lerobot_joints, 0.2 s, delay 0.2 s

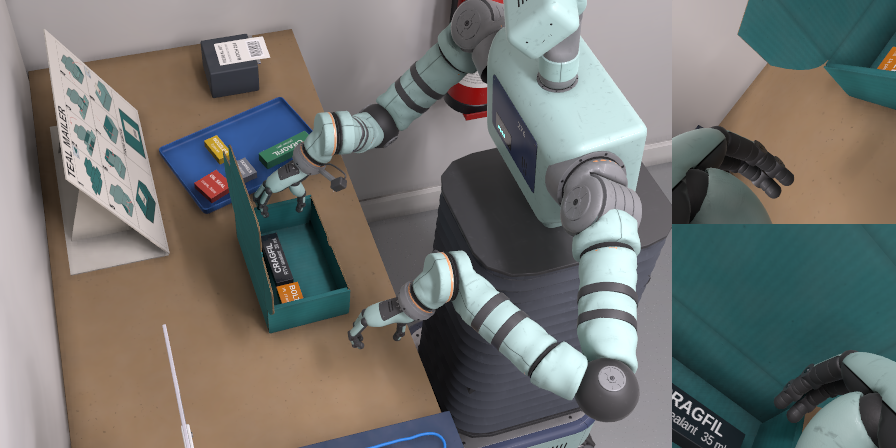R joints 43 13 -23 113 56 -141 98, 509 -97 915, 1 1 -100, 99 -15 1, 51, tips 12 8 105, 18 71 105, 3 71 105. L joints 40 77 -34 136 75 -86 83, 431 239 932, 0 -1 -100, -98 18 0, 50, tips 13 -9 104, 18 -70 106, 3 -71 105. Torso joints 228. Base. Camera 792 1074 2307, -20 -61 -77, -96 29 2
{"right_j1.pos": 42.9, "right_j2.pos": 12.9, "right_j3.pos": -23.3, "right_j4.pos": 113.0, "right_j5.pos": 56.2, "right_j6.pos": -140.7, "right_j7.pos": 97.8, "right_grip.pos": 63, "right_thumb_x.pos": 12.3, "right_thumb_y.pos": 7.8, "right_thumb_z.pos": 104.7, "right_index_x.pos": 18.0, "right_index_y.pos": 70.9, "right_index_z.pos": 105.3, "right_middle_x.pos": 3.0, "right_middle_y.pos": 71.0, "right_middle_z.pos": 105.5, "left_j1.pos": 40.2, "left_j2.pos": 77.2, "left_j3.pos": -34.4, "left_j4.pos": 136.3, "left_j5.pos": 75.0, "left_j6.pos": -85.7, "left_j7.pos": 83.0, "left_grip.pos": 61, "left_thumb_x.pos": 12.9, "left_thumb_y.pos": -8.5, "left_thumb_z.pos": 104.0, "left_index_x.pos": 17.8, "left_index_y.pos": -70.5, "left_index_z.pos": 105.5, "left_middle_x.pos": 3.4, "left_middle_y.pos": -70.8, "left_middle_z.pos": 105.0, "t1.pos": 227.8, "forward.pos": 0.0, "left.pos": 0.0, "turn_left.pos": 0.0}

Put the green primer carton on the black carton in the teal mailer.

{"right_j1.pos": 33.6, "right_j2.pos": 6.5, "right_j3.pos": -14.1, "right_j4.pos": 120.8, "right_j5.pos": 51.1, "right_j6.pos": -156.5, "right_j7.pos": 106.3, "right_grip.pos": 64, "right_thumb_x.pos": 12.4, "right_thumb_y.pos": 7.1, "right_thumb_z.pos": 104.7, "right_index_x.pos": 18.0, "right_index_y.pos": 71.3, "right_index_z.pos": 105.3, "right_middle_x.pos": 3.0, "right_middle_y.pos": 71.4, "right_middle_z.pos": 105.5, "left_j1.pos": 40.3, "left_j2.pos": 77.2, "left_j3.pos": -34.4, "left_j4.pos": 136.3, "left_j5.pos": 75.1, "left_j6.pos": -85.8, "left_j7.pos": 83.0, "left_grip.pos": 62, "left_thumb_x.pos": 13.1, "left_thumb_y.pos": -8.7, "left_thumb_z.pos": 104.1, "left_index_x.pos": 17.7, "left_index_y.pos": -70.2, "left_index_z.pos": 105.5, "left_middle_x.pos": 3.4, "left_middle_y.pos": -70.5, "left_middle_z.pos": 105.0, "t1.pos": 227.6, "forward.pos": 0.1, "left.pos": -0.1, "turn_left.pos": 0.0}
